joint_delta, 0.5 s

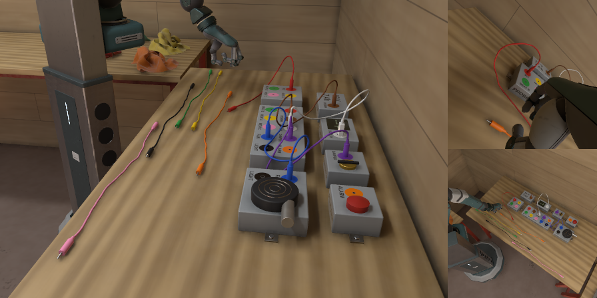R joints 74 22 134 -14 -4, 199 -430 97, -4 -2 -100, 34 -94 0, 14, tips 18 27 106, 18 67 108, 6 44 74. Torso joints 681. Base. Camera -789 -1306 481, 66 59 -46, 67 -74 0

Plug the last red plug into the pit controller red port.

R500499500501500501t500500500i500500500m500500499 B500500398
